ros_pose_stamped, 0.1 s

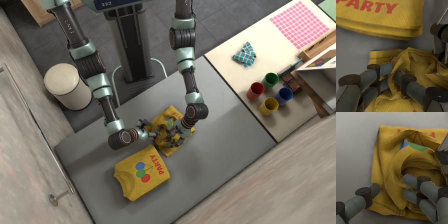R 499 -29 52, -27 60 -75, 88 47 7, 31, tips 0 -25 145, 12 23 147, -12 23 147. L 587 34 44, 21 -53 -82, -93 -37 0, 0, tips 0 10 147, 12 -7 148, -12 -6 148. Base. Camera 826 -60 1197, -31 10 -94, 29 96 1
right_pose: {position: {x: 0.4985, y: -0.0291, z: 0.0518}, orientation: {x: -0.469, y: -0.810, z: -0.206, w: 0.284}}
right_gripper: {position: 0.0309}
right_thumb: {thumb_x: 0.0000, thumb_y: -0.0247, thumb_z: 0.1453}
right_index: {index_x: 0.0115, index_y: 0.0232, index_z: 0.1466}
right_middle: {middle_x: -0.0115, middle_y: 0.0233, middle_z: 0.1466}
left_pose: {position: {x: 0.5872, y: 0.0338, z: 0.0442}, orientation: {x: 0.788, y: -0.537, z: 0.248, w: 0.170}}
left_gripper: {position: 0.0000}
left_thumb: {thumb_x: 0.0000, thumb_y: 0.0099, thumb_z: 0.1466}
left_index: {index_x: 0.0115, index_y: -0.0069, index_z: 0.1475}
left_middle: {middle_x: -0.0115, middle_y: -0.0064, middle_z: 0.1482}
base: {forward: 0.0000, left: 0.0000, turn_left: 0.000}

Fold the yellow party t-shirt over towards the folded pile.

right_pose: {position: {x: 0.4978, y: -0.0258, z: 0.0442}, orientation: {x: -0.470, y: -0.810, z: -0.206, w: 0.284}}
right_gripper: {position: 0.0311}
right_thumb: {thumb_x: 0.0000, thumb_y: -0.0250, thumb_z: 0.1453}
right_index: {index_x: 0.0115, index_y: 0.0229, index_z: 0.1468}
right_middle: {middle_x: -0.0115, middle_y: 0.0229, middle_z: 0.1468}
left_pose: {position: {x: 0.5870, y: 0.0337, z: 0.0445}, orientation: {x: 0.788, y: -0.537, z: 0.248, w: 0.170}}
left_thumb: {thumb_x: 0.0000, thumb_y: -0.0049, thumb_z: 0.1400}
left_index: {index_x: 0.0115, index_y: 0.0043, index_z: 0.1423}
left_middle: {middle_x: -0.0115, middle_y: 0.0059, middle_z: 0.1425}
